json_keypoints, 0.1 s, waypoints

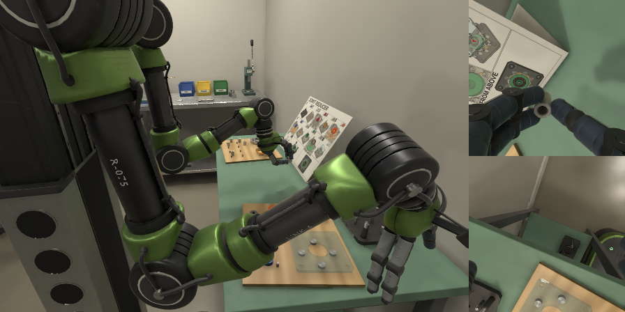R 514 -281 171, 17 -3 -98, -91 -38 -15, 126, tips 0 -75 146, 12 74 147, -12 74 147. L 517 297 106, 68 16 -72, -62 -40 -68, 6, tips 0 11 145, 12 -11 146, -12 -13 146. Base. Camera 191 -540 515, 13 90 -41, 99 -16 -3
{"right": {"points": [493.9, -277.7, 289.7, 581.2, -253.3, 182.4, 447.6, -308.4, 160.6], "thumb": [0.0, -74.9, 145.6], "index": [11.5, 73.7, 146.7], "middle": [-11.5, 73.7, 146.7]}, "left": {"points": [435.7, 277.6, 192.4, 509.1, 291.9, 97.6, 525.0, 302.3, 115.1], "thumb": [0.0, 11.3, 145.3], "index": [11.5, -10.9, 146.2], "middle": [-11.5, -12.5, 146.2]}, "base": [0.0, 0.0, 0.000]}

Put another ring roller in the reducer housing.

{"right": {"points": [494.5, -277.4, 289.8, 580.9, -251.8, 182.0, 448.1, -308.8, 160.9], "thumb": [0.0, -74.8, 145.6], "index": [11.5, 73.6, 146.8], "middle": [-11.5, 73.6, 146.8]}, "left": {"points": [487.0, 187.6, 208.4, 550.3, 181.0, 106.2, 560.5, 196.6, 113.5], "thumb": [0.0, 7.2, 144.1], "index": [11.5, -6.2, 144.6], "middle": [-11.5, -8.3, 144.6]}, "base": [0.0, -0.2, 0.000]}
